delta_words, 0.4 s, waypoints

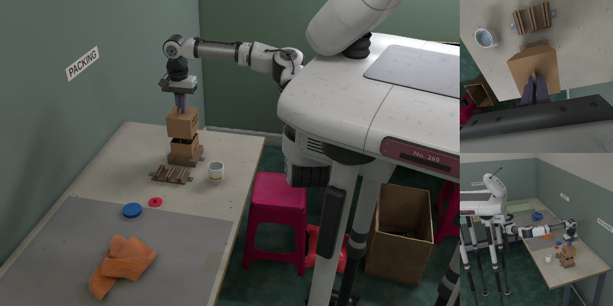R -178 711 1280, 1 100 -1, -97 1 23, 4. Base. Camera 915, -1 57 82, 100 2 0

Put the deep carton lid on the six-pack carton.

R left 3 down 22 away 3 tipnear 1 tipright 1 close 4
